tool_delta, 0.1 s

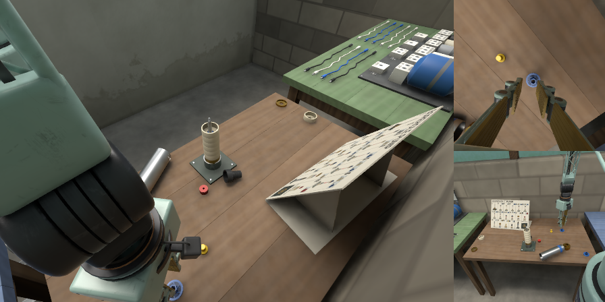R -123 499 97, -1 100 2, -13 2 -99, 33. Camera 584, 0 74 67, 100 0 0

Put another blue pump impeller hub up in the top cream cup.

R500510521497501499500
